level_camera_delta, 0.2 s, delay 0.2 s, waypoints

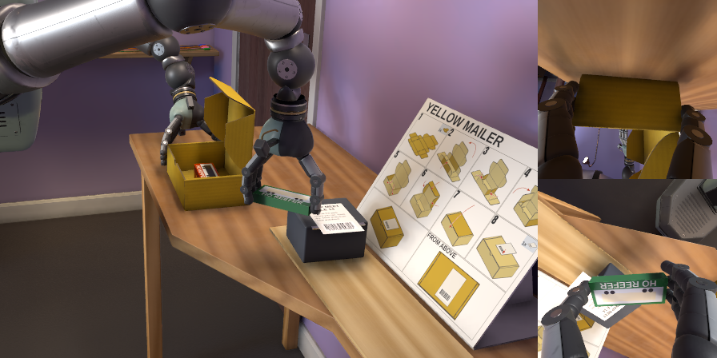R 46 438 981, 0 100 0, -90 0 43, 105, tips 0 -61 145, 23 55 148, 0 62 147, -23 61 146. L -155 521 1409, 25 64 -72, 95 0 33, 126, tips 0 85 139, 23 -75 146, 0 -78 144, -23 -80 143. Base. Camera 1386, 2 38 92, 100 -5 0

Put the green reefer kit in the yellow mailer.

R425503550500536500486t500509501i500500500m500493501r500493501 L500501501500499500500t500493504i500503501m500505502r500504502 B500500500
